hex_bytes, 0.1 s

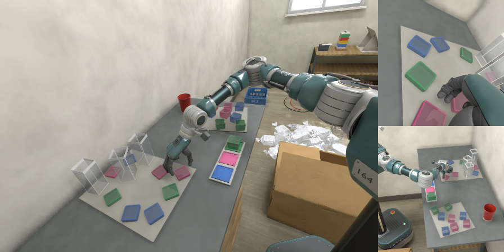R -105 531 491, 1 100 -4, -89 -1 -46, 68, tips 15 5 124, 23 88 125, 6 89 125, -10 40 66, -21 39 60. Base. Camera 577, -7 56 83, 99 13 0

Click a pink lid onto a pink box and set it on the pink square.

8047FA8588008008004B4800800800800800800800800800800800800800800800800800800
